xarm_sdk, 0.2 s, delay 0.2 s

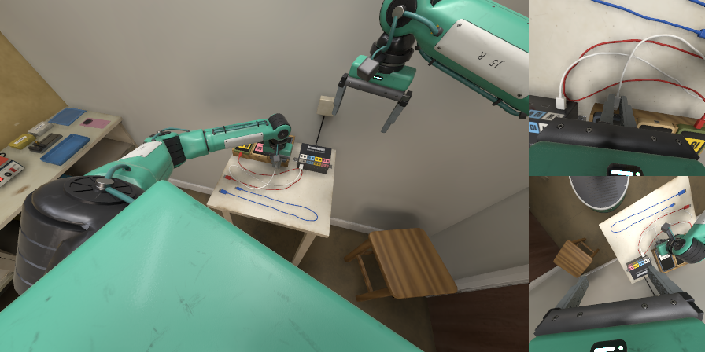R 574 67 1211, 0 0 -100, 0 100 0, 110. L 603 300 849, 1 -1 -100, -31 95 -1, 11. Camera 118 43 1508, 49 33 -81, 55 -84 0
right.set_servo_cartesian([573.6, 67.2, 1211.1, -179.9, -0.1, -180.0])
right.set_gripper_position(850)
left.set_servo_cartesian([603.1, 300.1, 849.1, -179.5, 0.4, -162.2])
left.set_gripper_position(84)

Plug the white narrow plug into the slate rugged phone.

right.set_servo_cartesian([574.0, 67.1, 1210.9, -180.0, -0.1, -180.0])
left.set_servo_cartesian([611.3, 303.2, 850.0, -180.0, 0.2, -162.2])
left.set_gripper_position(0)
